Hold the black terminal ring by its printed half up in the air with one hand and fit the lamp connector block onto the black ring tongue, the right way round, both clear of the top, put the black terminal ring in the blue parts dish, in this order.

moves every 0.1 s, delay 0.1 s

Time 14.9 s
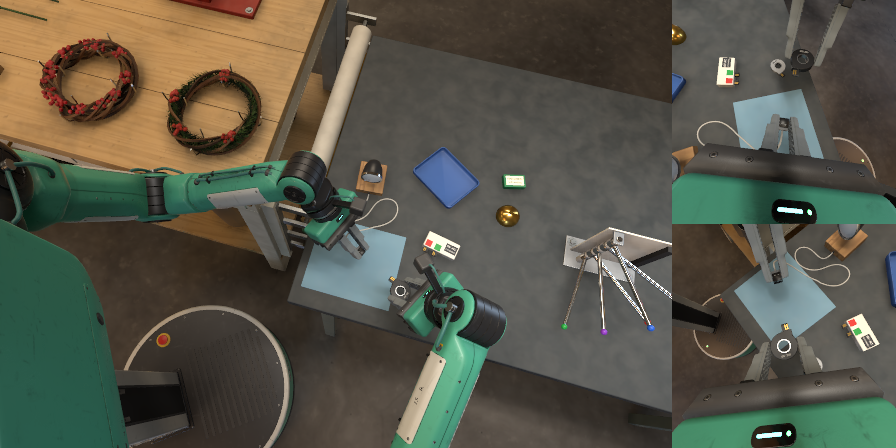C571 R528714295464587535570500572038e508683194 L509714315551577460438500421014e400716343

R469499530e492508525 L489495510
R475499524 L502497499500501500500
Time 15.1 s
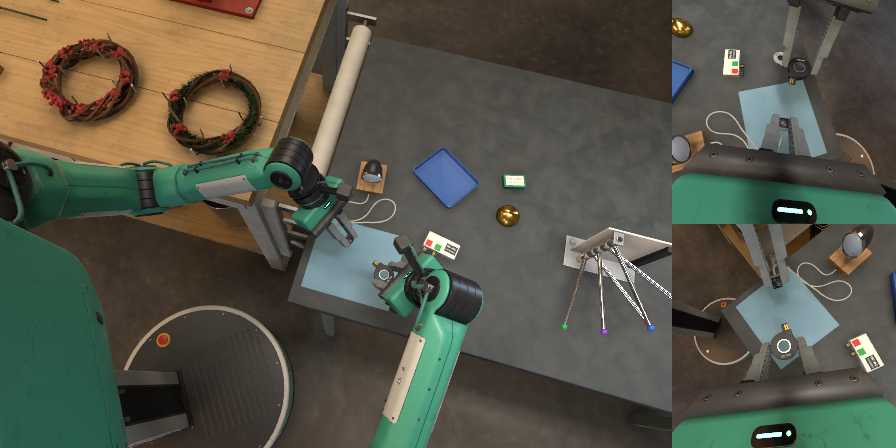C571 R521714302464587535570500572038e506685199 L506713318551577460438500421014e398715345

R482499516500500500500 L505499495
R487499510 L502499497
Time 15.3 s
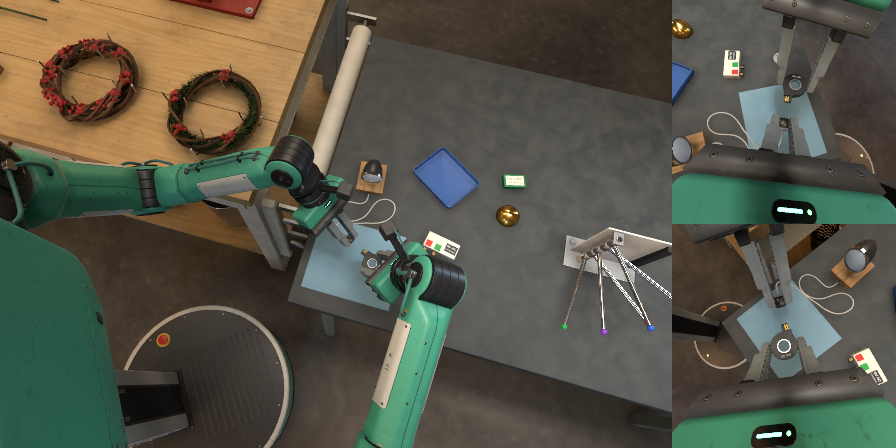C571 R517714306464587535570500572038e506686202 L508713317550577460438500422014e399715344

R492499505
hold
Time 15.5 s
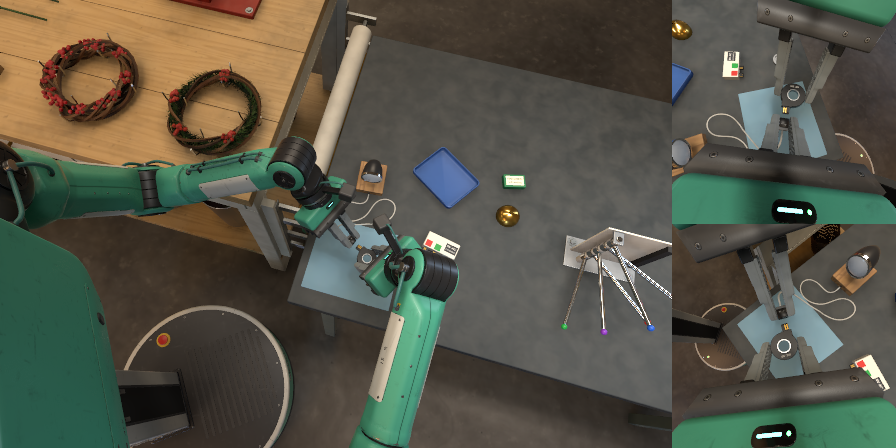C571 R515714308464587535570500572038e505686203 L508713317550577460438500422014e399715344

hold
hold
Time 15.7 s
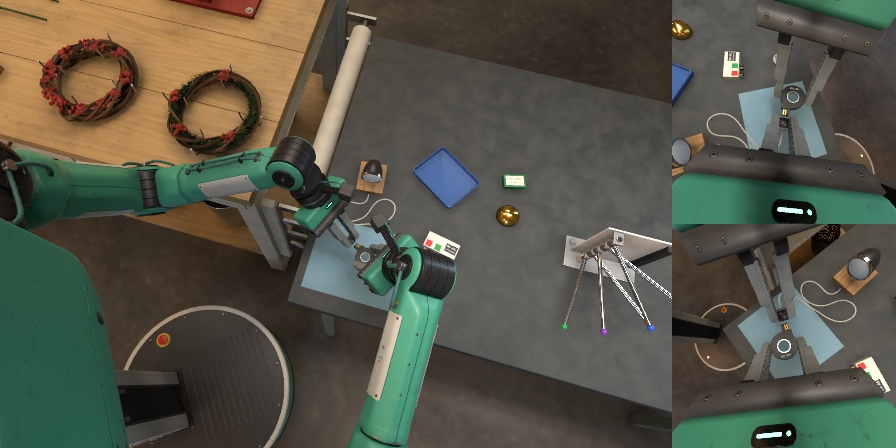C571 R515714308464587535570500572038e505686203 L508713317550577460438500422014e399715344

R500499499
hold
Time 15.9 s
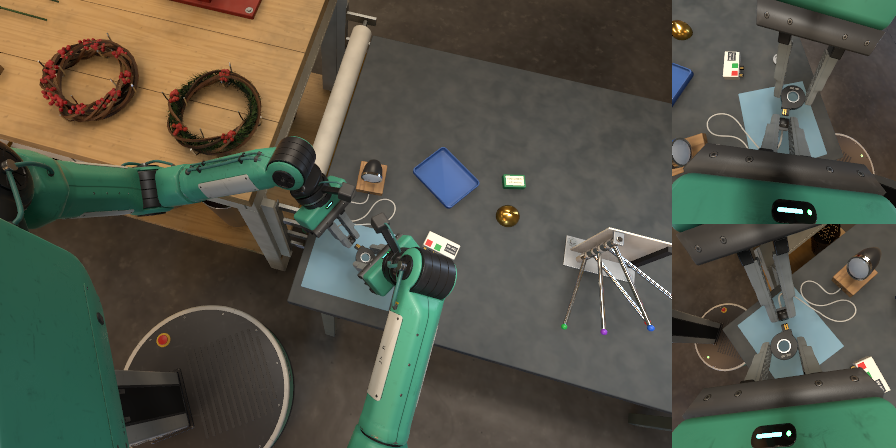C571 R515714308464587535570500572038e505686203 L508713317550577460438500422014e399715344

R500498499
R500498498 L499499498
R500499498
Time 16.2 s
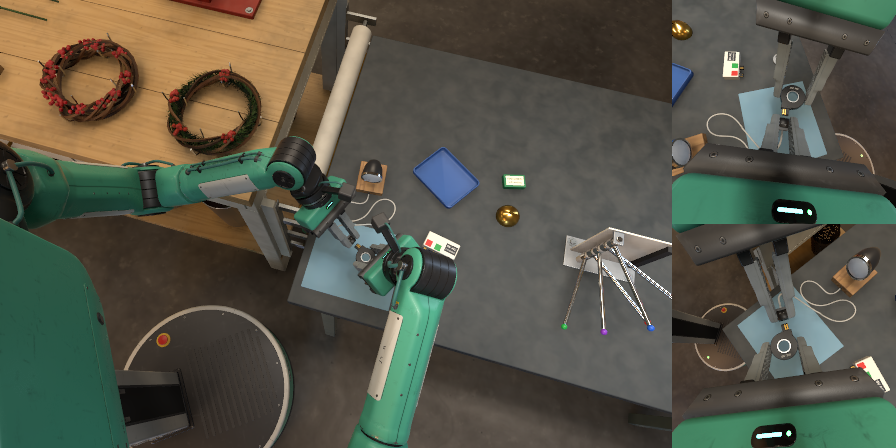C571 R516714308464587535570500572038e505686203 L508713317550577460438500422014e399715344

hold
hold
